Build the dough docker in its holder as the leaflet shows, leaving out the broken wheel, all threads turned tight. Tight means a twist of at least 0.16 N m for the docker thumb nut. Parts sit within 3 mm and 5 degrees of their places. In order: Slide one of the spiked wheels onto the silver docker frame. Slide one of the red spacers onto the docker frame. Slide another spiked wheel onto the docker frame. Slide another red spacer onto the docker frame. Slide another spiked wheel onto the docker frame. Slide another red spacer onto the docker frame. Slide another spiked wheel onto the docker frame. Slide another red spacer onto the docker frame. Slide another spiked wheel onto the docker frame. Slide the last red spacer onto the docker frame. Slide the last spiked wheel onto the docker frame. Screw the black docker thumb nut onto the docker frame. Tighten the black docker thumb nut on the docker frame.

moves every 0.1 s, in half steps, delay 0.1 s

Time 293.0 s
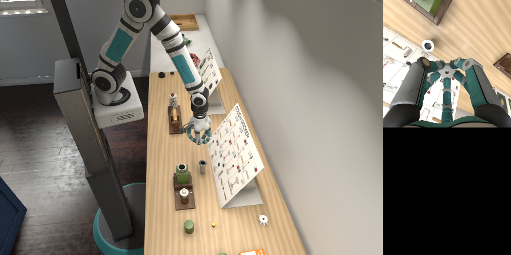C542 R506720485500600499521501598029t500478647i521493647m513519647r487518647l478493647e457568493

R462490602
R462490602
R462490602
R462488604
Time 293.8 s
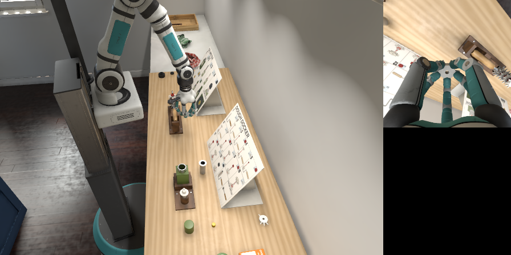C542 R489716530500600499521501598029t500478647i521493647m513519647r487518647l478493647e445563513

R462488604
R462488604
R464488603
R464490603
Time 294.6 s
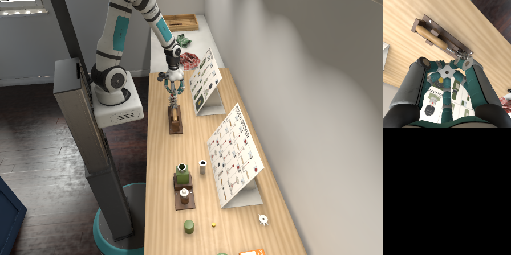C542 R473712575501600499521501598029t500478647i521493647m513518647r487518647l478493647e436565532

R474496572
R484498545
R492498521i481504490m491484491r510486491
hold
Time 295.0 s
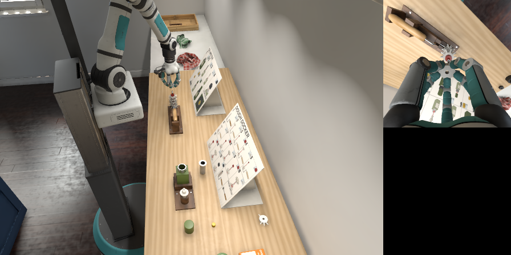C542 R467712591500600499521501598029t500478647i521493647m513518647r487518647l478493647e435567539

hold
hold
hold
hold
R500498496
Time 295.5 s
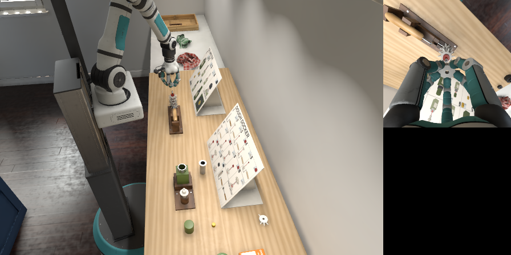C542 R467712592500600500521500598029t500478647i521493647m514518647r487518646l478493647e435568539

R499498494
hold
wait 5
R501500497
R501504497
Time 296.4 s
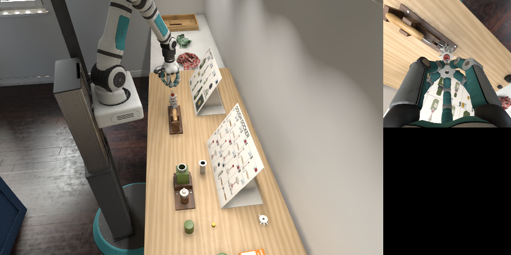C542 R467712592500600500521500598029t500478647i521493647m514518647r487518646l478493647e435567539

R498508496
R498510496
R499508498
R501508497
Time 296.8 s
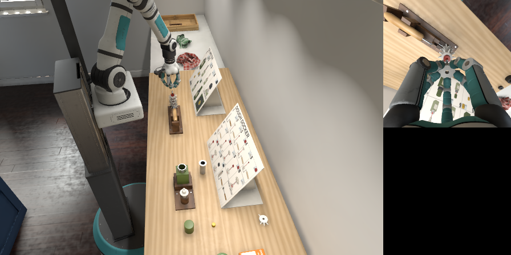C542 R467714592500600500521500598029t500478647i521493647m514518647r487518646l478493647e435568540

R500510496
R498510496
R499508498
R499508498i481505490m490485491r509486492
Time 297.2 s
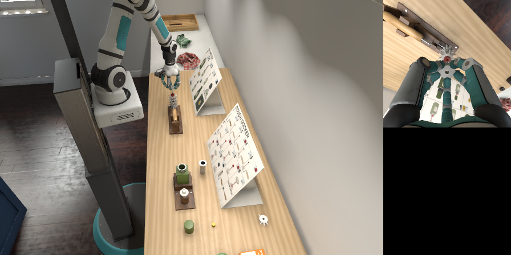C542 R467716592500600500521500598029t500478647i521493647m514518647r487518646l478493647e436569542

R498510496
R498510496
R498508496
R499508498
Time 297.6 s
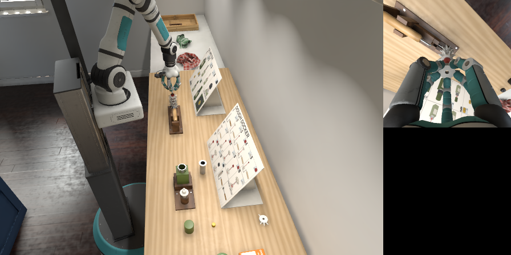C542 R467718592500600500521500598029t500478647i521493647m514518647r487518647l478493647e437571543

R499508498
R499510498
R498510496
R498508496
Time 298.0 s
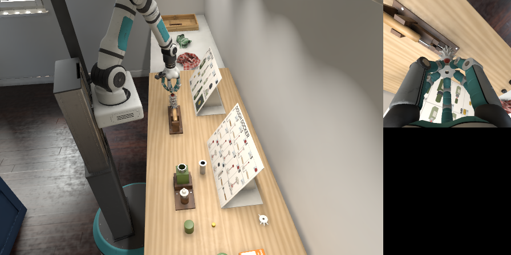C542 R467721592500600500521500598029t500478647i521493647m514518647r487518647l478493647e438572545

R498506496
hold
hold
hold
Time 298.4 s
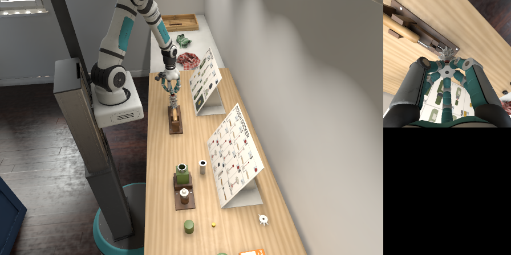C542 R467722592500600500521500598029t500478647i521493647m514518647r487518647l478493647e439573546

R499506498
R499516498t500509495i485504492m493489493r506489494l514503493
R498518496t500503499i495501498m497496498r502496498l505501498
R498516496t500499500i501500500m500501500r500501500l499500500
Rm501501500r500501500
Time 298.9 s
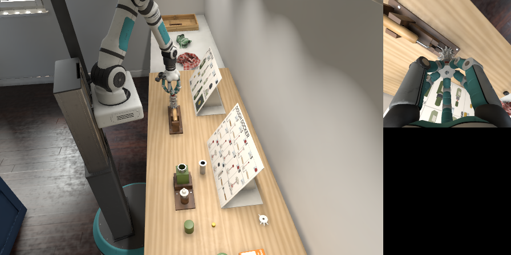C542 R467724592500600500521500598029t500477647i522493647m513518646r487518646l478492647e440574547

R498516496r500501500
Rt500499500i501500500m501500500r499501500l499500500
R498496496t500497500i502499500m502502500r498502500l497499500
Rt500493500i507497499m504506500r496506500l494498500
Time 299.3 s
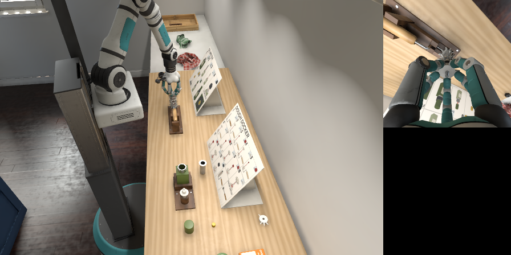C542 R467727592500600500521500598033t500476647i523492648m515520647r486520647l476492647e441575549

Rr495506500
Ri504499499m502503500r497504500l497499499
Rt500499500r499501500
hold
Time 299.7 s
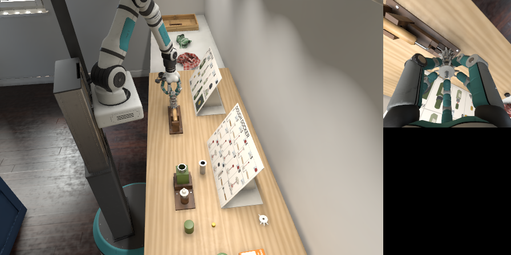C542 R467727592500600500521500598046t500469647i529490647m518525647r482525647l471491647e441575548

hold
R499486498
R499472498
R498452496
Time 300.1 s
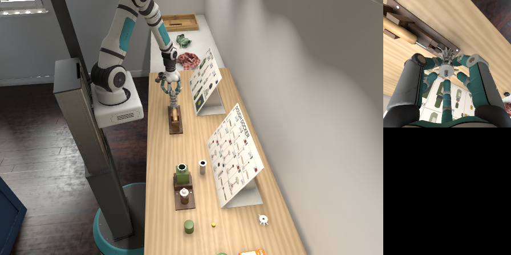C542 R467725592500600500521500598046t500469647i529490646m518525647r482525647l471491646e440575548

R498436496
R498440496
R499456498
R499476498
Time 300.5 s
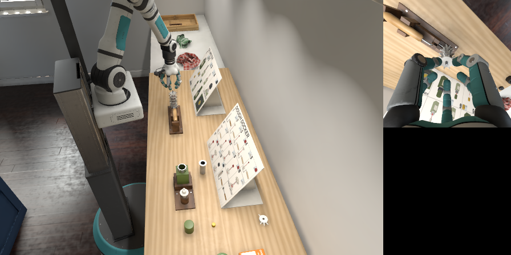C542 R467713591500600500521500598046t500469647i529491646m518525647r482525647l471491646e436569541

hold
R499498498
hold
hold
B501507500
